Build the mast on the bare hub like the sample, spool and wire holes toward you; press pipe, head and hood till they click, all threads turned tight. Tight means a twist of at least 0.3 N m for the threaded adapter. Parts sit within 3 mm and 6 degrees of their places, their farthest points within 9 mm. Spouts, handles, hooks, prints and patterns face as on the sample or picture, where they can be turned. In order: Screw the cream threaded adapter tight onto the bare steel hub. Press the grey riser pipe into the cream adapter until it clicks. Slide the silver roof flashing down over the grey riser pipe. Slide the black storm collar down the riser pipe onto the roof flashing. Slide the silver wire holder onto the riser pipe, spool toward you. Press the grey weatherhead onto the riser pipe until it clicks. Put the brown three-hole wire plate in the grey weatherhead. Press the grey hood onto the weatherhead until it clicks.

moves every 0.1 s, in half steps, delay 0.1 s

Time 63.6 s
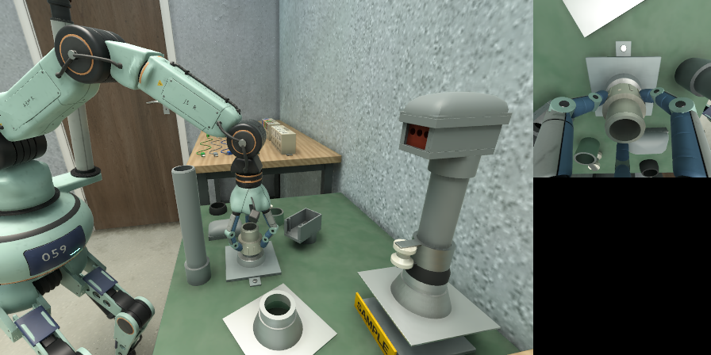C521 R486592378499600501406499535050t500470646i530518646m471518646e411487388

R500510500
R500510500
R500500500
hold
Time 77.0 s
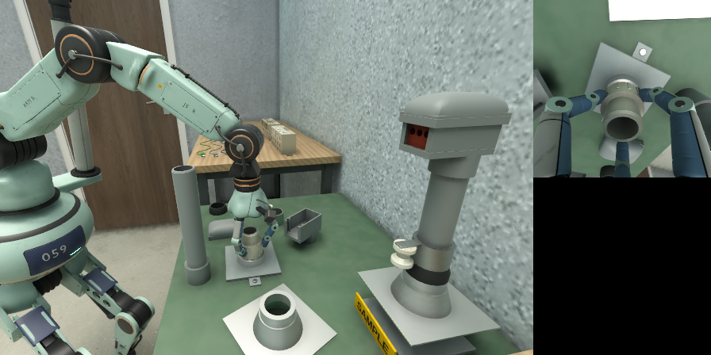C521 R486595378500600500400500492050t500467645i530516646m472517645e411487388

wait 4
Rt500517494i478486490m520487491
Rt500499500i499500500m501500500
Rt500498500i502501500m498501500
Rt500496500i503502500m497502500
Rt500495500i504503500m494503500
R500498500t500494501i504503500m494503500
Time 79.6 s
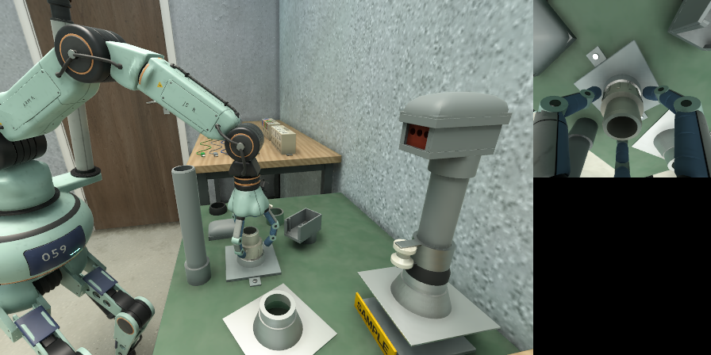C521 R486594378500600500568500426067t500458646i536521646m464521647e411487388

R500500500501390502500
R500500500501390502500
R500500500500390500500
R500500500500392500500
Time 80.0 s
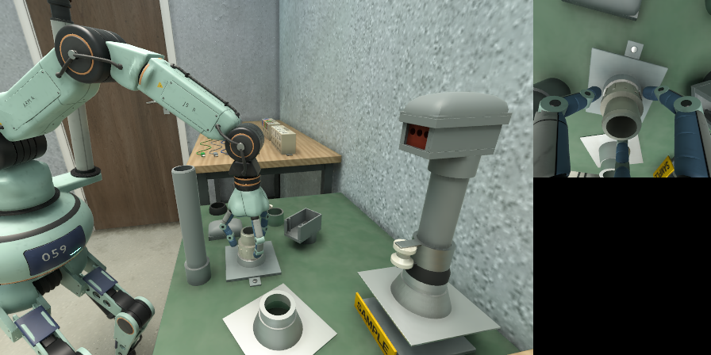C521 R486594378500600500600500501067t500458646i536521646m464521647e411487388

R500500500500392500500
R500500500501390502500
R500500500501390502500
R500500500500390500500
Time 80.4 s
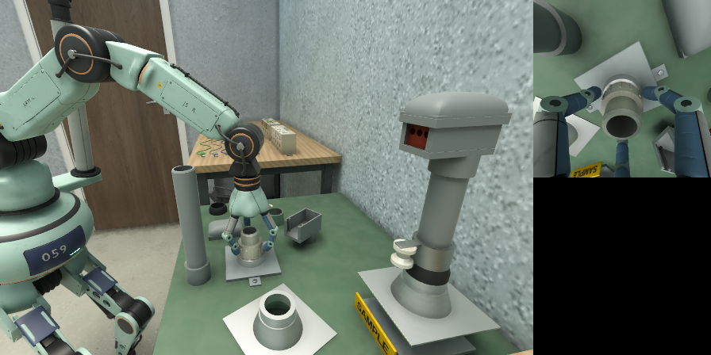C521 R486594378500600500568500574067t500458646i536521646m464521647e411487388

R500500500500390500500
R500500500500392500500
R500500500500390500500
R500500500500392500500
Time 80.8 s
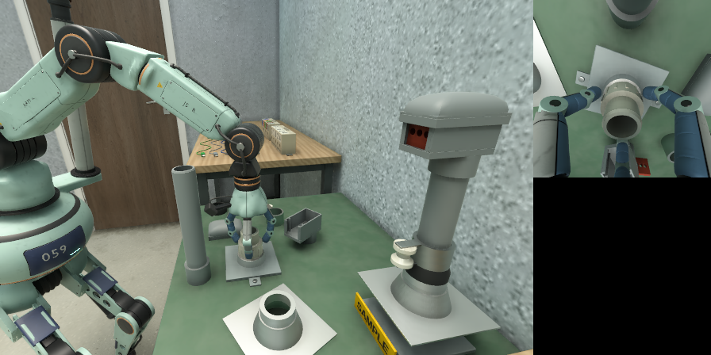C521 R486594378500600500491500600067t500458646i536521646m464521647e411487388

R500500500500392500500
R500500500500392500500
R500500500500400500500t500511501i490494501m510494500
R500500500500418500500
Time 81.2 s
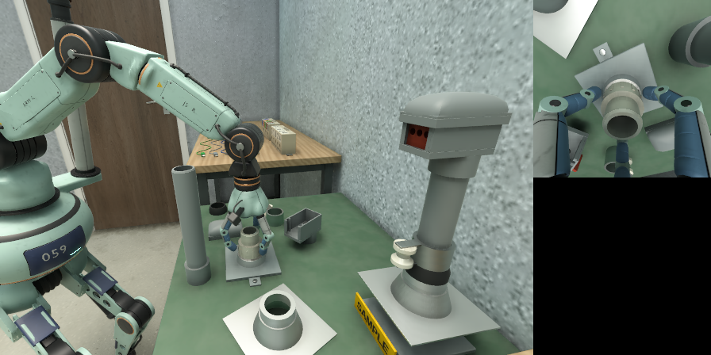C521 R486594378500600500417500555064t500460647i535520646m466520647e411487388

R500500500500444500500t500508500i494496500m506496500
Rt500509496i488493495m513493495
R500500500500494500500t500522490i472483485m529484485
Rt500533484i461477475m540477474
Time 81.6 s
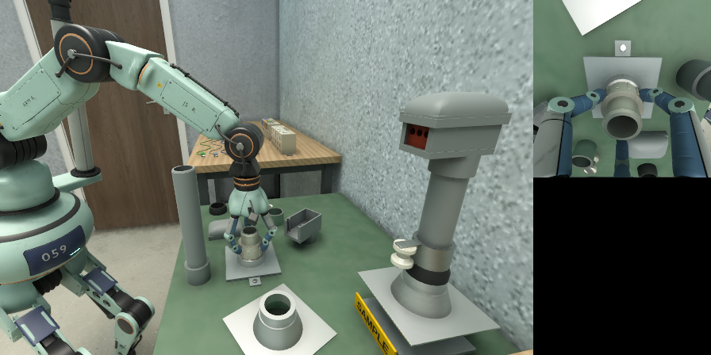C521 R486594378500600500406500533052t500466647i529518647m470517647e411487388

Rt500533484i461476474m541477473
R500498500t500533484i461476474m541477473
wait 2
R500498500500526500500
R500498500500554500500
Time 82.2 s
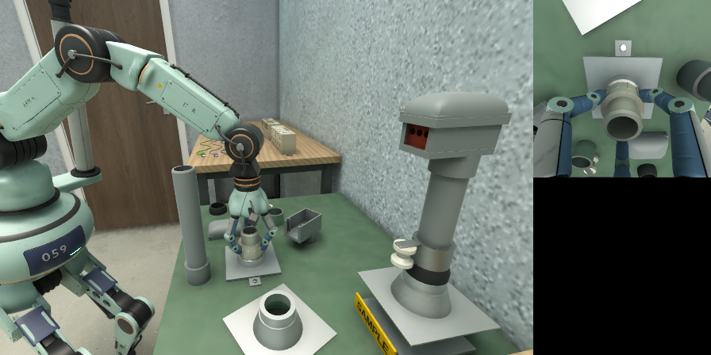C521 R486594378500600500406500535050t500467646i529517646m472517646e411487388

R498498501500578500500
R498498501500596500500
R500498500500600500500
R500498500500600500500
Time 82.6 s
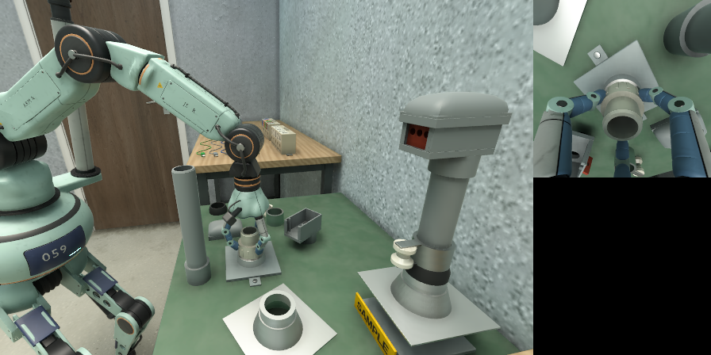C521 R486594378500600500444500583050t500467646i530516646m472517646e411487388

R498498501500604500500
R498498501500602500500
R498498501500602500500
R498498501500602500500
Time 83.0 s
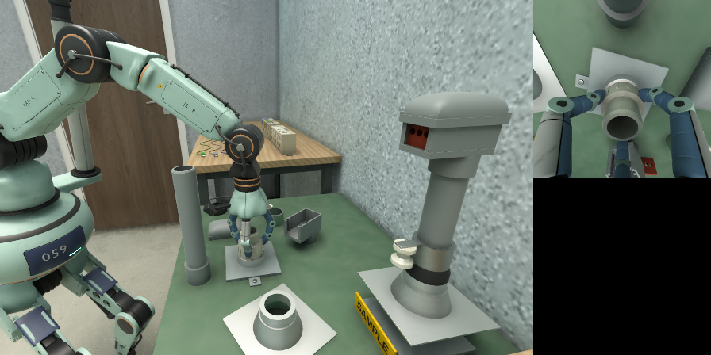C521 R486594378500600500527500596050t500467646i529516646m472517646e411487388

R498498501500602500500i459478474m539476473
R499498503500602500500
R501498502500604500500
R501498502500600500500
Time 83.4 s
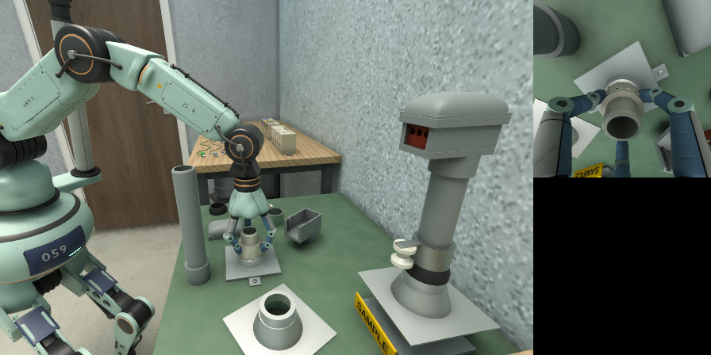C521 R486594378500600500582500557050t500467646i529517646m472517646e411487388

R501498502500600500500
R501498502500602500500
R501498502500604500500
R501498502498604501500
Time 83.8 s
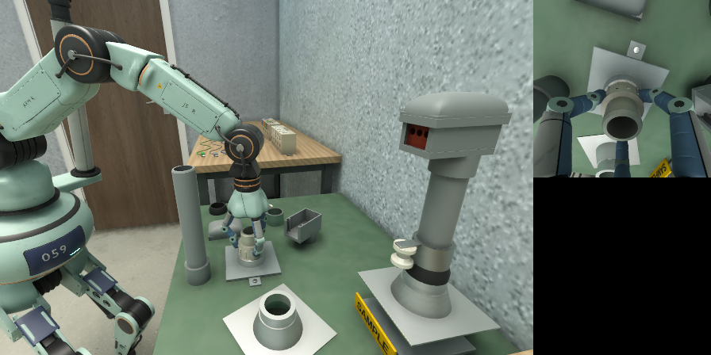C521 R485595378500600500599500485050t500467646i529517646m472517646e411487388

R501498502498604501500
R500498500499602498500
R500498500499602498500
R500498500500604500500
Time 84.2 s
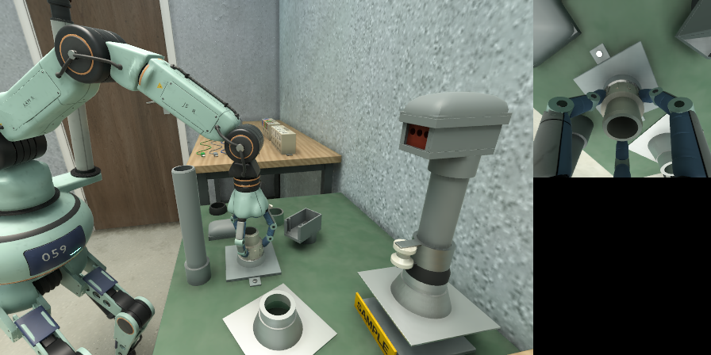C521 R485595378500600500560500420050t500467646i529517646m472517646e411487388

R501498502500604500500
R500498500500602500500
R500498500500602500500
R500498500500604500500
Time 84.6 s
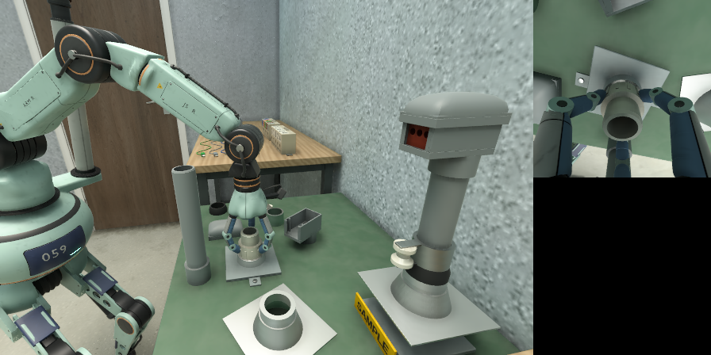C521 R485595378500600500486500401050t500467646i529517646m472517646e411487388

R500498500500602500500
R500498500498604501500
R500498500498602501500
R500498500500600500500
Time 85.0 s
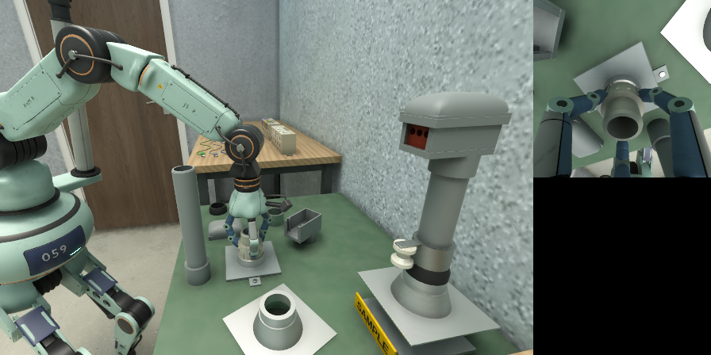C521 R486595378500600500421500439050t500467646i530516646m472517646e411487388

R500498500500586500500
R500500500500474500500
Ri455483473m534471474
Ri458478472m538475473
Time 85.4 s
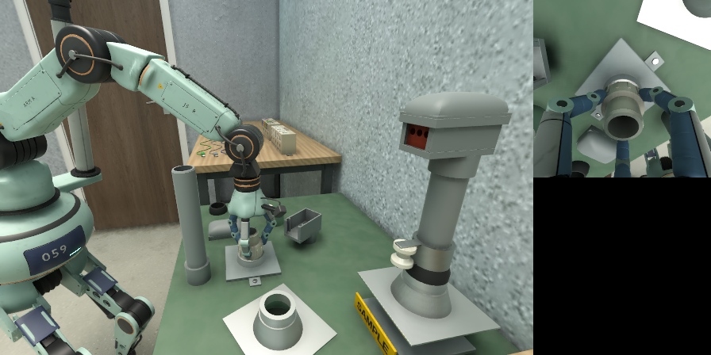C521 R486595378500600500411500454050t500467646i528518646m471516646e411487388

Ri462476474m541477473
hold
R498500501500502500500
R498500501500512500500
R499500503500518500500
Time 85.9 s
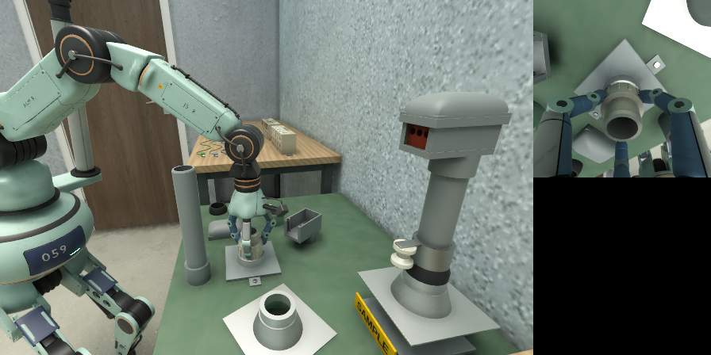C521 R486595378500600500411500454050t500467646i528518646m471516646e411487388

R499500503500522500500
R500500500500524500500
R500500500500524500500i458480474m537474474
R501500497500522500500
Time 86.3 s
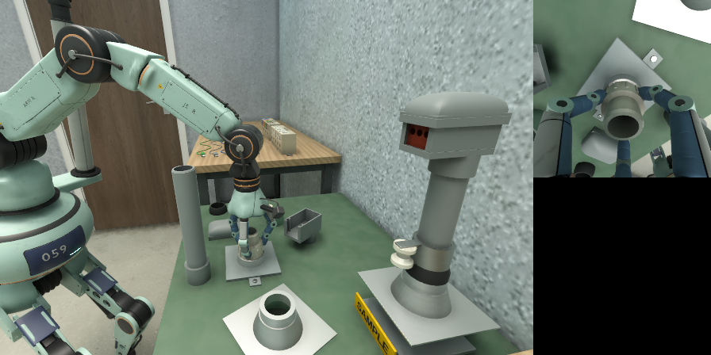C521 R485595378500600500405500468050t500467646i532514646m475519646e411487388

R501500497500516500500i456482473m534472474
R501500497500512500500
R500500500500498500500i454484473m532470474
R499500498500496500500
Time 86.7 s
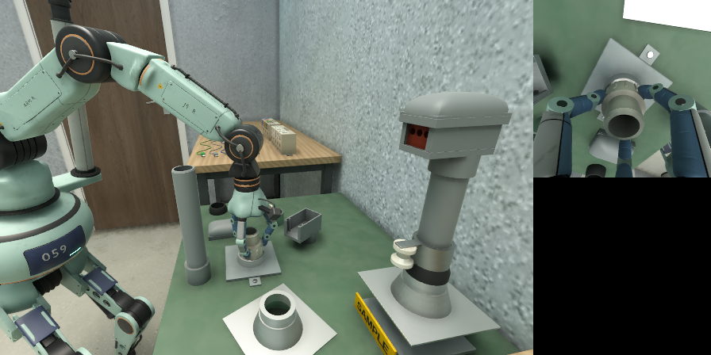C521 R485595379500600500402500478050t500468646i534513646m477520645e411487388

Ri453485473
Rm532470474
hold
Rt500525490i462485482m528477482
Rt500509497i486496496m509491496
Rt500499500i501500500m499500500
Rt500497500i502502500m497501500
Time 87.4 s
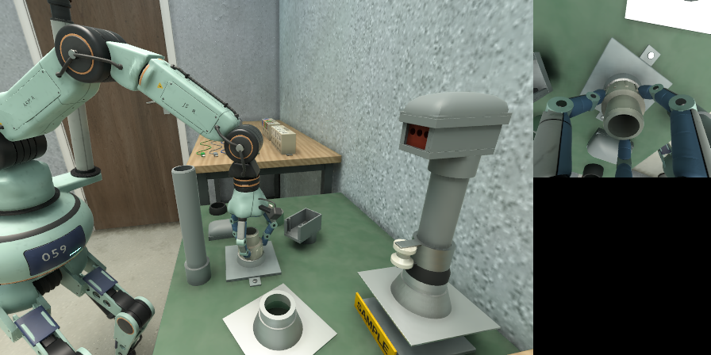C521 R485595379500600500403500475052t500466646i534514646m476520646e411487388

Rt500496500i503503500m496502500
Rt500492500i505507500m489503500
Rt500492500i503506500m488502500
Rt500495501i501504501m492500501
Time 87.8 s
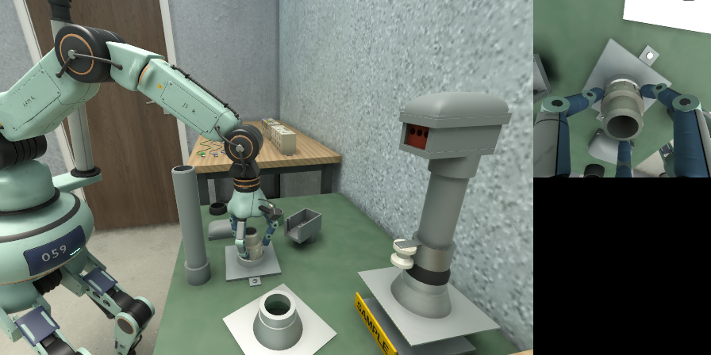C521 R485595378500600500403500476064t500460646i538518646m469522646e411487388

hold
Ri499501500
Ri499501500m500499500
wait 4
R501504502
hold
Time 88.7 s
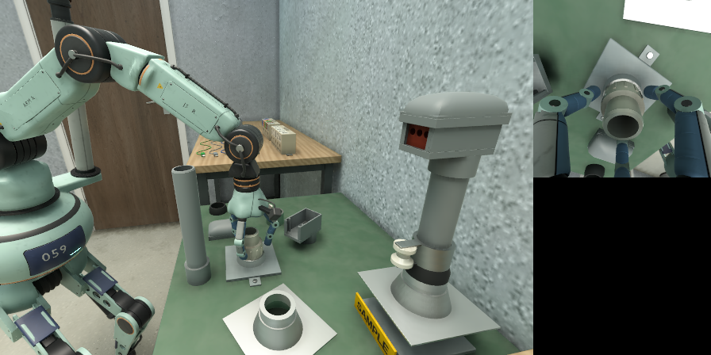C521 R485595378500600500403500476070t500457647i537521647m463522647e411487388

hold
hold
R500484500
R500466500t500501500i499500500m501499500
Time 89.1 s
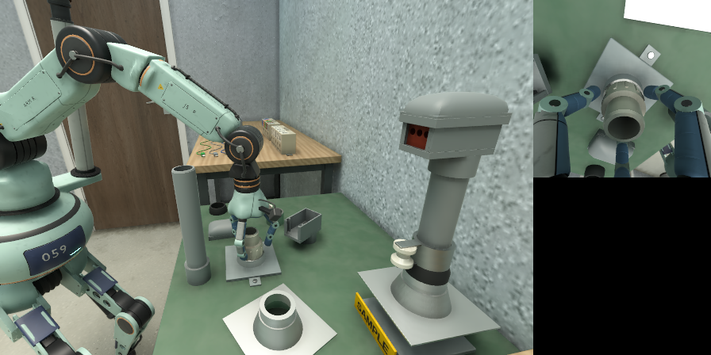C521 R485595379500600500403500476070t500457647i537521647m463522647e411487388

R500438500499498498500t500506499i492496499m508496499
R500416500497494497500t500501500i499499500m501499500
R498414501493484492500t500509498i490494498m510494498
R496420501489474487500t500499500i502501500m497501500
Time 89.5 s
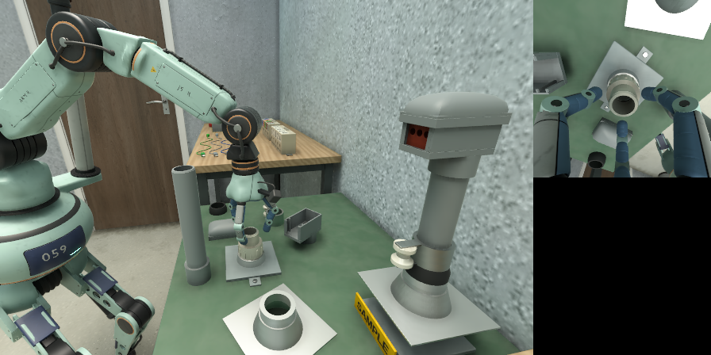C521 R486583379502600499403501474062t500460646i533520646m467519646e407480389

R496426499485470486500
R497432499484470484500i505503501m495503501
R498434501483468487500
R496434499481468487500
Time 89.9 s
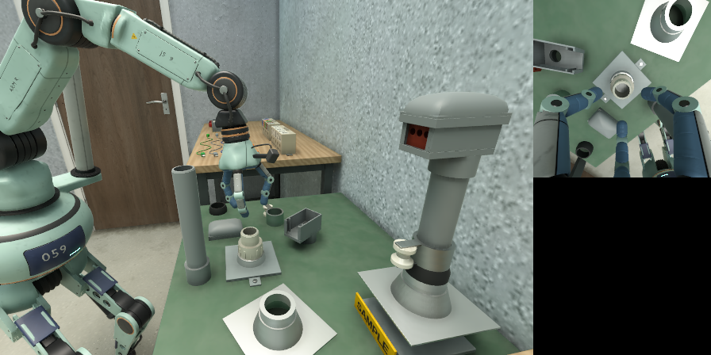C521 R485566378514599491411508454064t500460646i534520646m465520646e397468392

R495436497482470489500
R495436497482470491500
R492434496481468494500
R492432494479468494500
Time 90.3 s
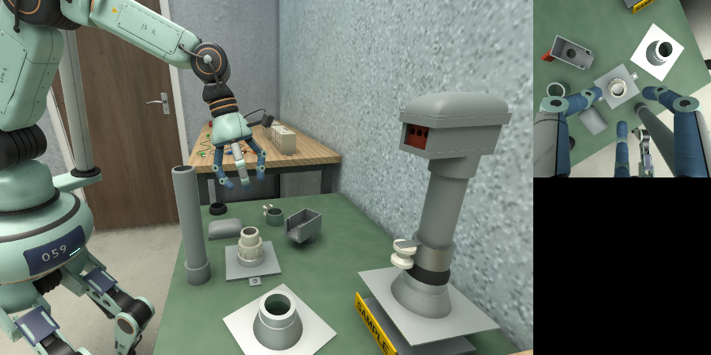C521 R485552378525595482426507433066t500459646i535520647m465520647e387459394

R487434492478468497500
R482436489477468501500
R475438487479470505500
R469438483477472508500
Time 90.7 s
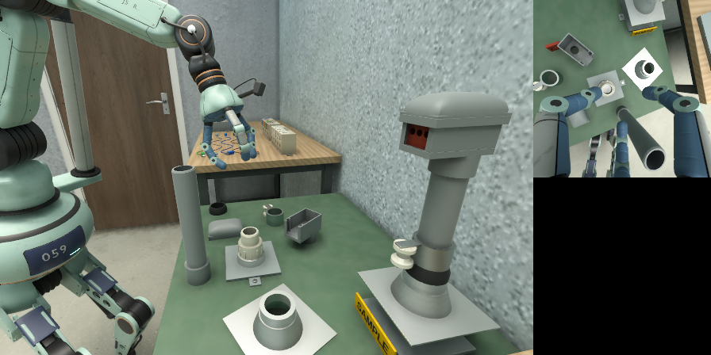C521 R482537376533591474445496417066t500459646i535520647m465520647e378452395

R465446482479472511500
R458452482480472515500
R452462482479474518500
R447476482477476520500
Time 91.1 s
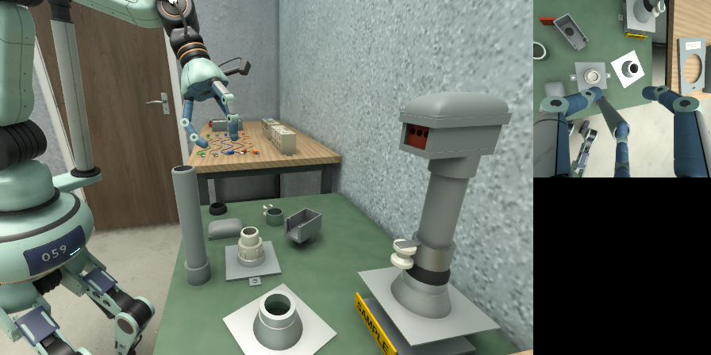C521 R474524372533588467465479409066t500459646i535520647m465520647e368447395

R450492483480478522500
R450502483480478523500
R455514486481480525500
R463522489482480527500
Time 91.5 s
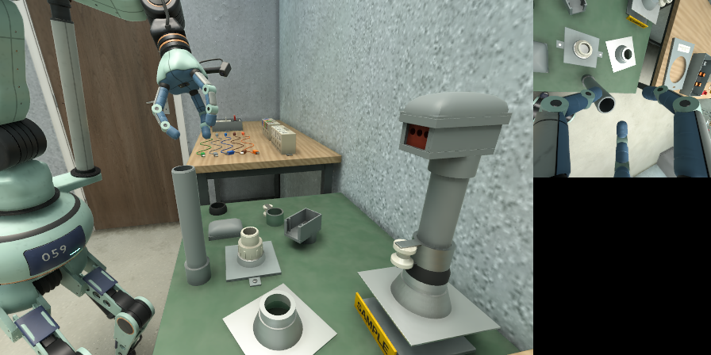C521 R463521368526587458487460409066t500459646i535520647m465520647e361444396

R475528494482480529500
R484532497484482528500
R493526498487488523500
R497516499491492516500
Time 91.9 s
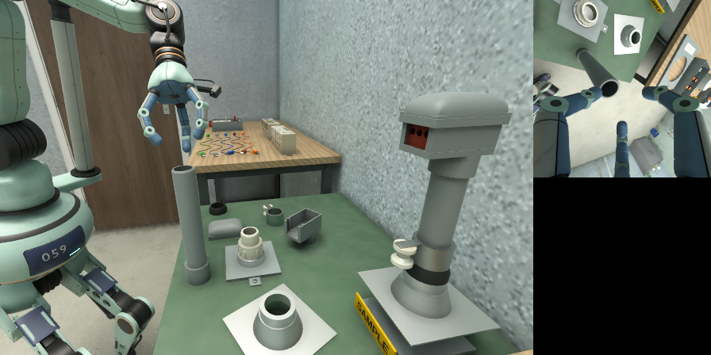C521 R456528366514585449512447416066t500459646i535520647m465520647e365446396

R500508500
R500502500
hold
hold
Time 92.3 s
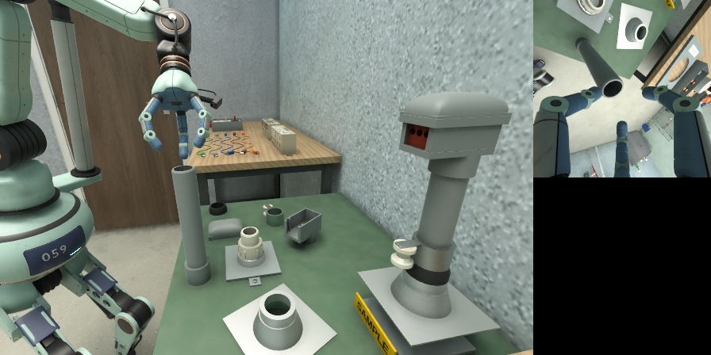C521 R456529366511584447517446418066t500459646i535520647m465520647e366446396

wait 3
R500506500500498500500
R499516498
R501530497501498502500
R502540499501496502500
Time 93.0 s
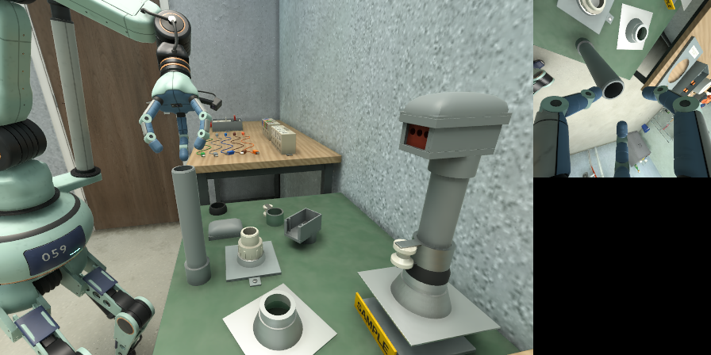C521 R456531366511584447518446418066t500459646i535520647m465520647e367446396

R500548500
R500548500
R500544500
R500536500m501500500
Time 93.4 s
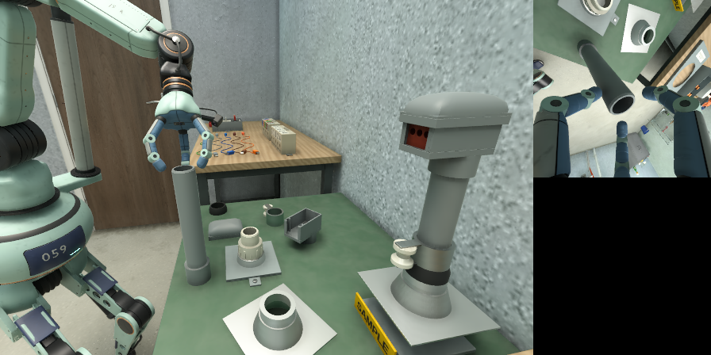C521 R456542365512584447520446418066t500459646i535520647m465520647e371449396

R500526500t500506499i492495498m509495498
R500516500t500502500i498499500m502499500
R500506500t500509498i488493497m511493497
Rt500499501i502501501m497502501
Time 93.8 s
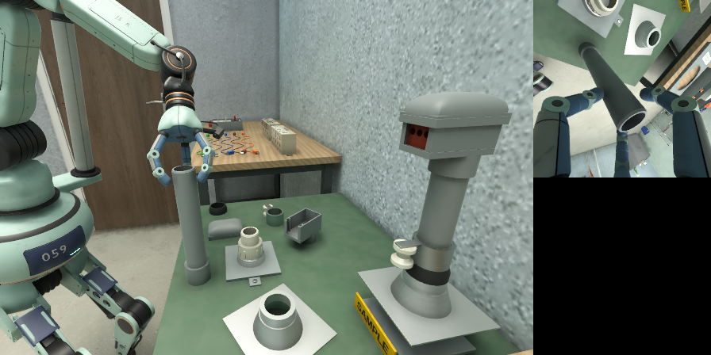C521 R456547365512584447520446418057t500463646i532518646m469518646e373449396

Rt500504501i497498501m503498501
Rt500509501i493496501m507496501
Rt500511500
Rt500508498i490494497m510494497
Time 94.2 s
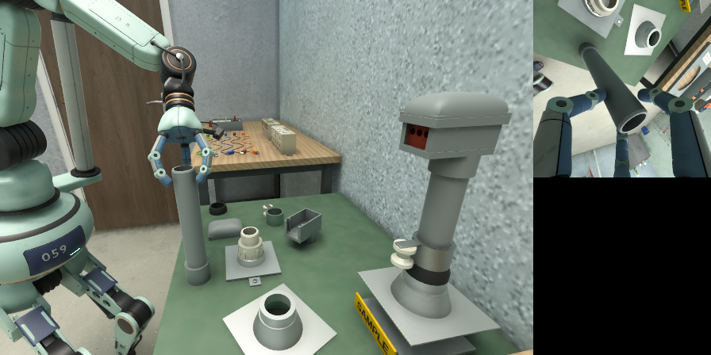C521 R456547365512584447519446418049t500467647i528516647m472516647e373449396

Rt500519491i475485486m525486486
Rt500530483i462478473m537478473
Rt500533482i461478471m539478471
R500500500499500498500t500531483m538479472
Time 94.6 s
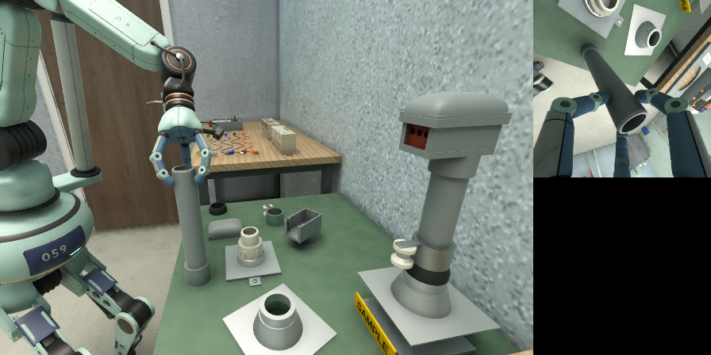C521 R456547365512584447520446418041t500471646i525514646m475514646e373449396

Ri462479473m537479473
Rt500530484
hold
R500498500
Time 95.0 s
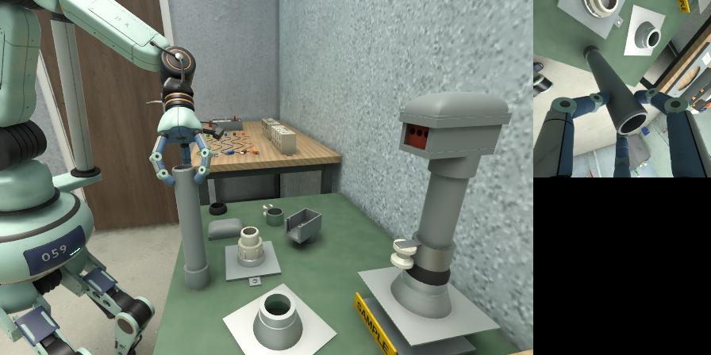C521 R456547365512584447519446418040t500472645i525514645m476514645e373449396

R500488500
R501474502
R508450506503494501500
R520432510504486501500
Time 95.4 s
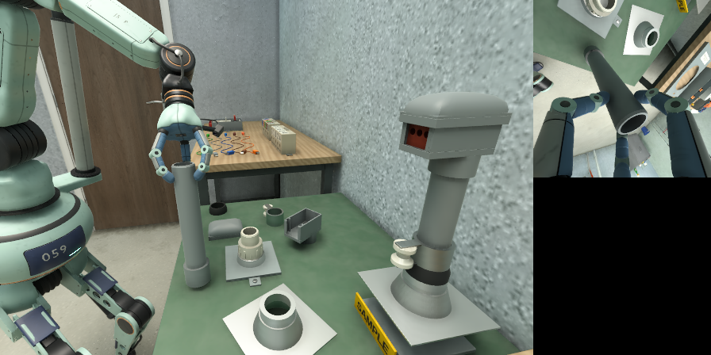C521 R456543366512584448520446418040t500472645i525513645m476514645e370448396

R533424516504478501500
R546424523507474502500
R558428527506472500500
R565436529504470499500
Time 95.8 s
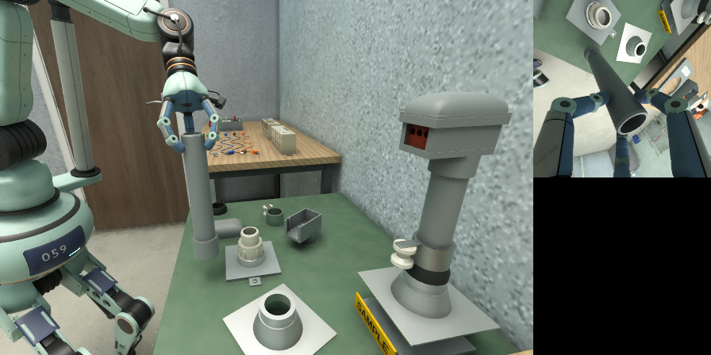C521 R465527370520587455534450420040t500472645i525513645m476514645e368447396

R569458530502472499500i461480473m537479474
R574478532503472501500
R562502528501476502500
R544518519498480501500
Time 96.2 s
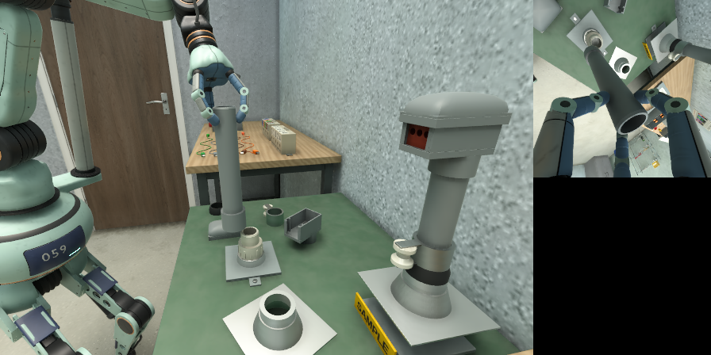C521 R478519376528588461549452427040t500472645i525514645m476514645e374450397

R525522511497484499500
R508516504499490498500
R501508502500494500500
R500502500500498500500
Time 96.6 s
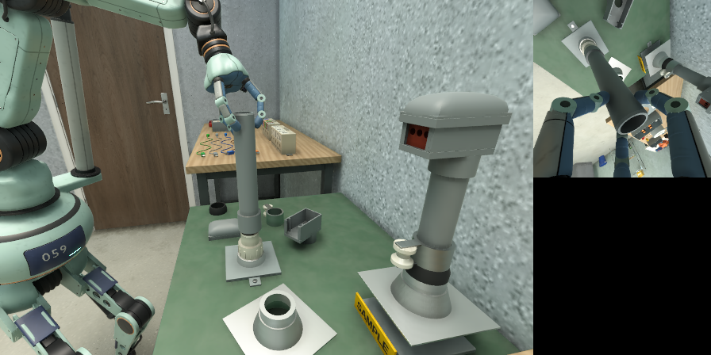C521 R485523379532587463557451434040t500472645i525514645m476514645e379452398

R500500500
hold
hold
hold
hold
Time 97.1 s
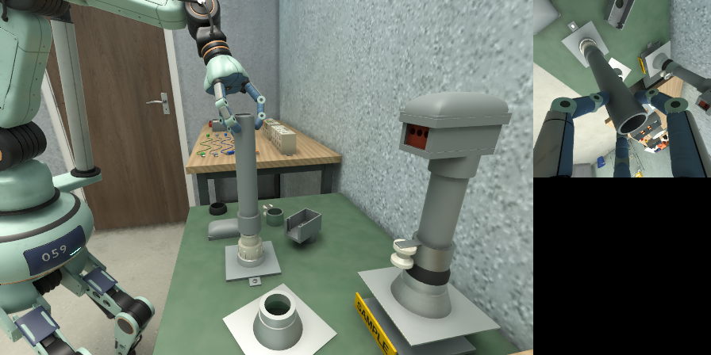C521 R485524379532587464558452434040t500472645i525514645m476514645e379452398

hold
R500502500
R500506500
R500508500501500502500
R500510500
R500510500
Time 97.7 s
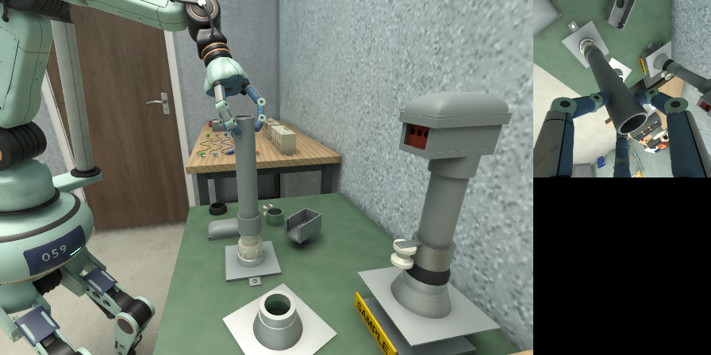C521 R485525379531588464558452434040t500472645i525514645m476514645e379453398

R500510500
R500510500
R500510500
R498510501i461481472m538480474
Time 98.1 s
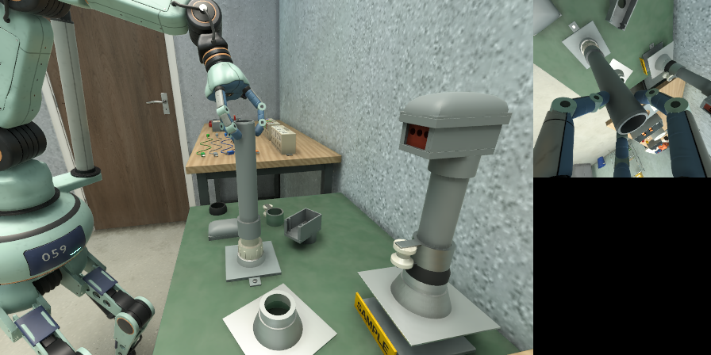C521 R485527379531588464558452434040t500472645i525514645m476514645e380453398

R498510501
R500510500
R500510500
R500510500
